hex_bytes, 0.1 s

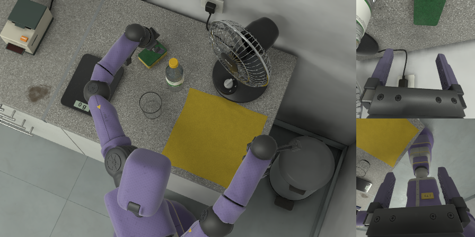R 172 1443 305, 0 100 0, 38 0 -92, 68. L -133 1680 780, 26 93 25, -63 -3 77, 68. Camera 2708, -3 96 29, 100 3 0

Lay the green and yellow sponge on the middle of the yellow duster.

80280480380080080000083C86B7FB7F67AC7AB000
